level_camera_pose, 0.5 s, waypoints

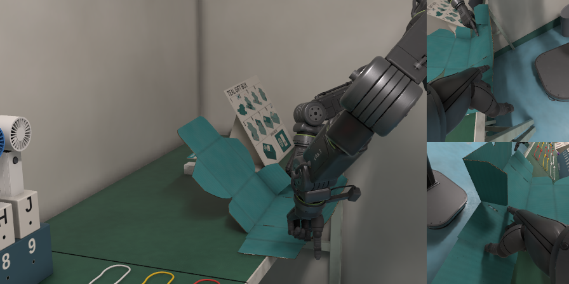R 240 562 1733, 12 96 24, -45 27 -85, 46, tips 18 18 105, 22 124 77, 4 30 61, -8 28 56, -17 28 52. L 192 551 1300, 0 99 -15, 6 -15 -99, 51, tips 20 -12 105, 22 -121 81, 4 -30 61, -7 -28 56, -16 -28 53. Base. Camera 1369, 0 24 97, 100 1 0
R560641683512596524455527415046t500500500i500500500m500500500r500500500l500500500 L548638575500599485506485401051t500500500i500500500m500500500r500500500l500500500 B500500500

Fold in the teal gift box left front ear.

R560642684512596525455528415047t501501500i497502497r499499501l501500500 L550636581500599486508486401052i502497497l501500500
